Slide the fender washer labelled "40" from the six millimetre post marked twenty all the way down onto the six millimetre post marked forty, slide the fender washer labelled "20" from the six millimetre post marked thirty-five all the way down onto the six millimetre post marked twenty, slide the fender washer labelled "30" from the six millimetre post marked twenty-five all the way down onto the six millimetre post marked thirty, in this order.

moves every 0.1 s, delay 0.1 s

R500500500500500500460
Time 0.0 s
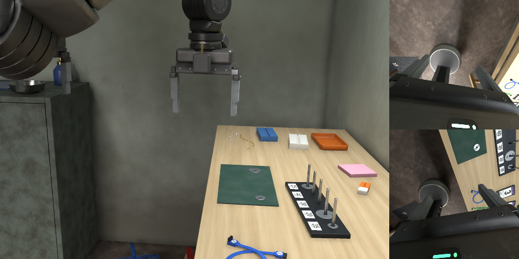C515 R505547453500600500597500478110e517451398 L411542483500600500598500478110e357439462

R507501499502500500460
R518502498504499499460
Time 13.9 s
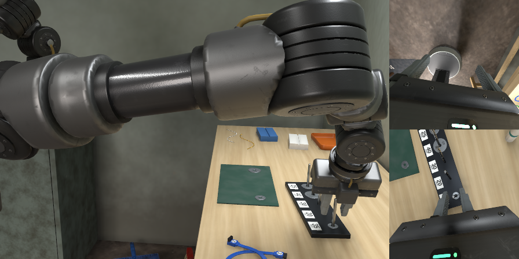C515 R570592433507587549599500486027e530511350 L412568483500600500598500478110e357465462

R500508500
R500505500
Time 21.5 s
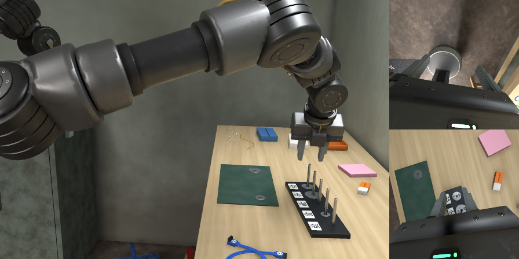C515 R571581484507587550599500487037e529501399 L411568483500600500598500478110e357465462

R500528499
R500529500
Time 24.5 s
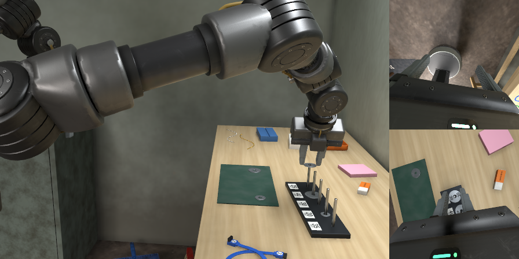C515 R571582483507586550599500487028e530503399 L412568483500600500598500478110e357465462

R499487483
R499492471
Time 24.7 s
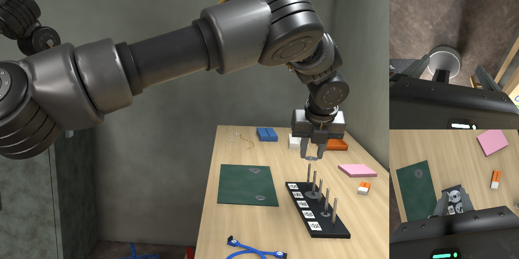C515 R571578481507587550599500486028e529500397 L411568484500600500598500478110e357465462

R499496462
R499501458
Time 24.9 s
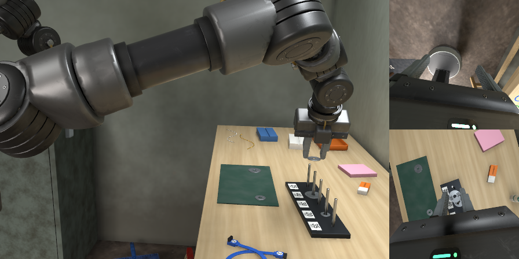C515 R571576474507586550599500486028e530500390 L412568484500600500598500478110e357465462

R499505460
R498509471
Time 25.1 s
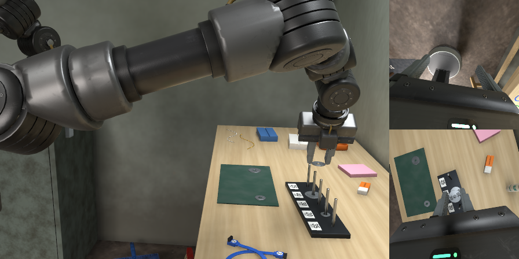C515 R571577465507586550599500486028e532501381 L412568483500600500598500478110e357465462

R498510483
R500509492
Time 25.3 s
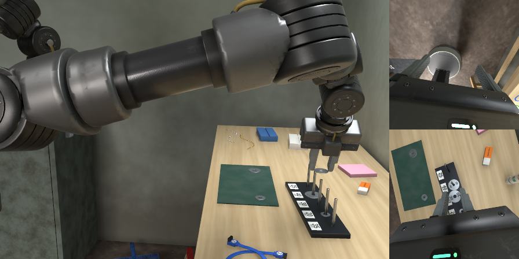C515 R571579460507586550599500487028e532505373 L412568483500600500598500478110e357465462

R500505498
R500503499
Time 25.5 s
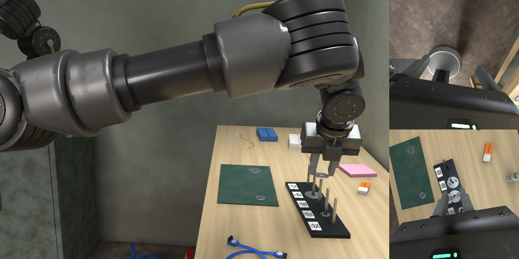C515 R571580458507587550599500486028e533506372 L412568483500600500598500478110e356465462

R500501500
hold
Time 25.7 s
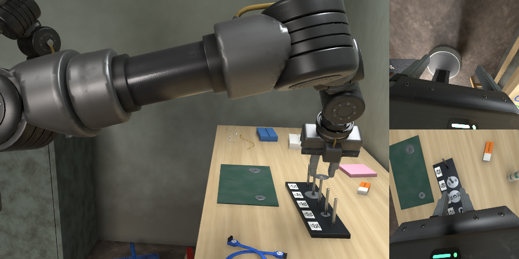C515 R571581458507587549599500486028e533507372 L411568483500600500598500478110e357465462

hold
R499501500
R499502500
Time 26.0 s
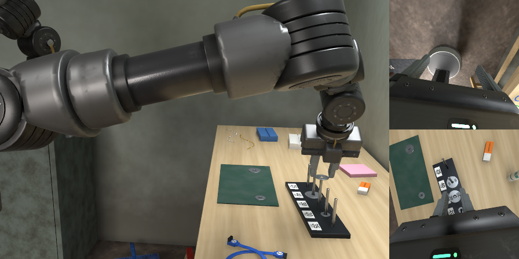C515 R571581458507587550599500486028e533507372 L412568483500600500598500478110e357465462

R500505500
R500508500
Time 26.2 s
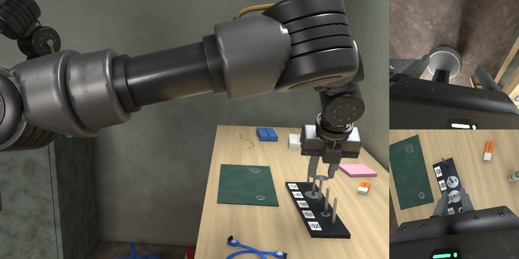C515 R571582458507587550599500486028e533507372 L412568483500600500598500478110e357465462

R500513500
R500516500
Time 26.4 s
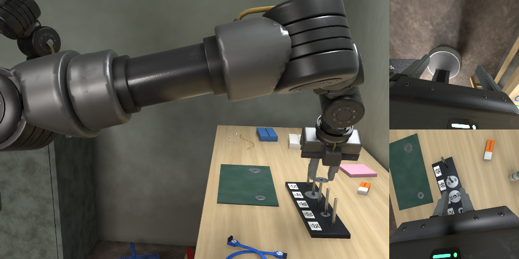C515 R571583458507587550599500486028e533508372 L412568483500600500598500478110e357465462

R500519499
R499520499
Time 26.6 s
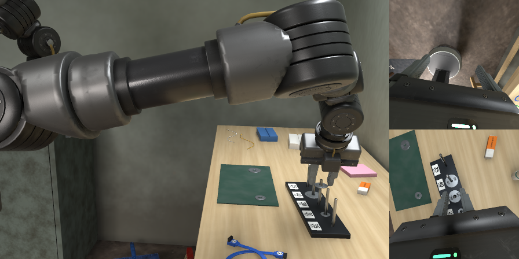C515 R571587458507587549599500486028e534510372 L412568483500600500598500478110e357465462

R499518500
R500515500
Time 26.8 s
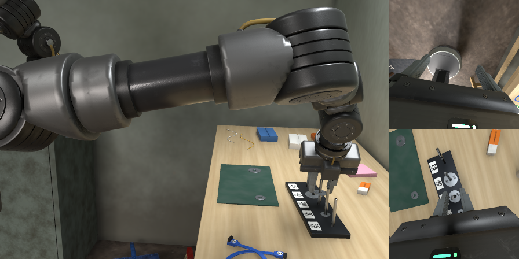C515 R571591458507587549599500487028e534512372 L412568483500600500598500478110e357465462

R500511500
R500508500
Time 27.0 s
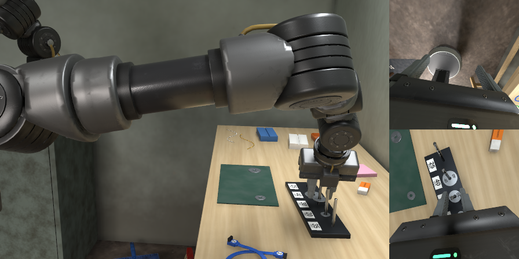C515 R571595458507587550599500487028e534513373 L412568483500600500598500478110e357465462

hold
R499501500500500500510
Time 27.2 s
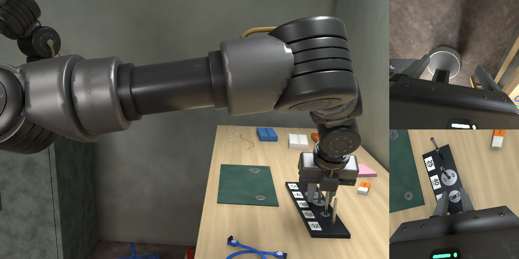C515 R571597458507587550599500487028e535514373 L412568483500600500598500478110e357465462

R499500500500500500507
hold
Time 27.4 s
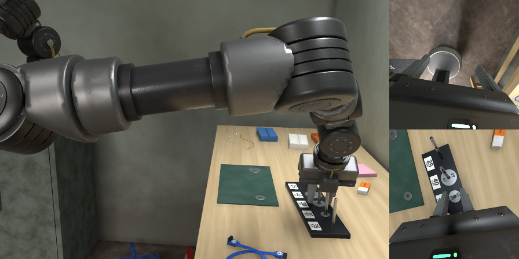C515 R571597458507587550599500487028e535514373 L412568483500600500598500478110e357465462

hold
hold
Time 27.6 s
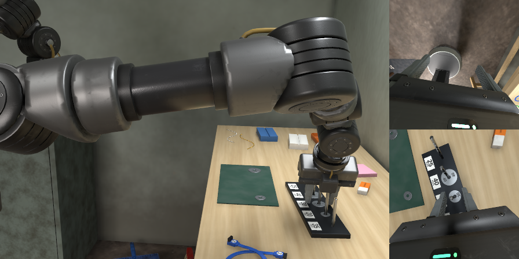C515 R571597458507587550599500486037e535514373 L412568483500600500598500478110e357465462

hold
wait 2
R500494500
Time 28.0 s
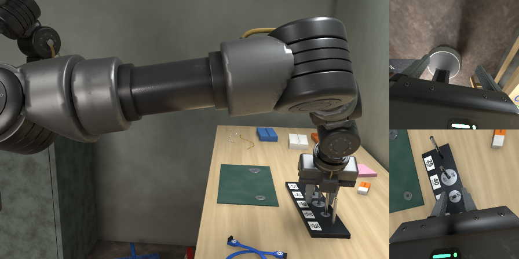C515 R571597458507587550599500486035e535514373 L412568483500600500598500478110e357465462

R500487500
R499477500
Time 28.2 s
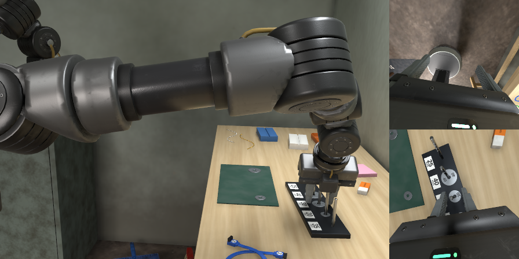C515 R571596458507587549599500486035e535514373 L412568483500600500598500478110e357465462

R499469500
R500466500e496481499
